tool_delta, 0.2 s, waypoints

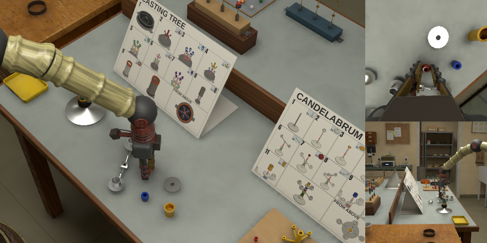R -96 1357 890, 0 100 1, -9 1 -100, 25. Camera 1382, 1 78 62, 100 -1 0

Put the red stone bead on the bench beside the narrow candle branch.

R499500504500500500487
